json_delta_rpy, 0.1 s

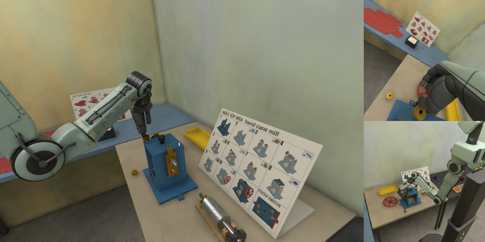R 487 222 212, 0 0 -100, 29 96 0, 30, tips 18 36 147, 30 85 150, 8 86 150, -13 48 80. Base. Camera 261 -510 553, 47 79 -38, 83 -54 -10

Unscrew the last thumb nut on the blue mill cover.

{"arm": {"position": {"x": -5.0, "y": -3.8, "z": 0.0}, "grip": 0.33, "thumb": {"thumb_x": 1.4, "thumb_y": -2.2, "thumb_z": 0.6}}}
